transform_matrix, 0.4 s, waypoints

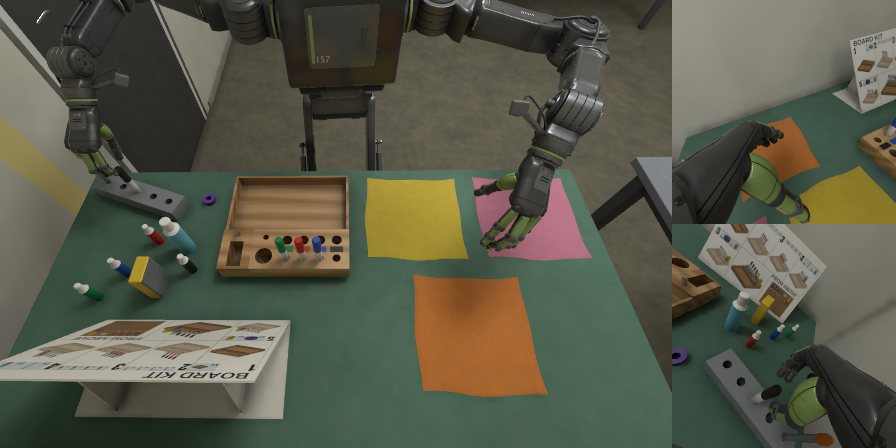R 292 -570 151, 2 0 -100, 100 -6 2, 36, tips 15 21 125, 24 72 125, 6 72 125, -10 40 66, -22 39 60. L 521 256 204, -5 -46 -89, -99 11 0, 96, tips 15 12 123, 21 -106 124, 4 -106 125, -13 -107 122, -28 -104 102. Base. Camera 858 -33 760, -51 0 -86, 4 100 -2
right matrix: 0.063 0.998 0.022 0.292 0.998 -0.063 0.004 -0.570 0.006 0.022 -1.000 0.151; gripper: 0.036; thumb: 0.015 0.021 0.125; index: 0.024 0.072 0.125; middle: 0.006 0.072 0.125; ring: -0.010 0.040 0.066; little: -0.022 0.039 0.060
left matrix: -0.103 -0.993 -0.050 0.521 -0.882 0.115 -0.458 0.256 0.460 -0.003 -0.888 0.204; gripper: 0.096; thumb: 0.015 0.012 0.123; index: 0.021 -0.106 0.124; middle: 0.004 -0.106 0.125; ring: -0.013 -0.107 0.122; little: -0.028 -0.104 0.102
base: 0.000 0.000 0.000

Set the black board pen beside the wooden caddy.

right matrix: 0.063 0.998 0.029 0.292 0.998 -0.063 -0.003 -0.570 -0.002 0.029 -1.000 0.117; index: 0.023 0.073 0.125; middle: 0.006 0.073 0.126; ring: -0.010 0.041 0.065; little: -0.021 0.039 0.060
left matrix: -0.103 -0.993 -0.051 0.522 -0.881 0.115 -0.458 0.256 0.461 -0.003 -0.887 0.204
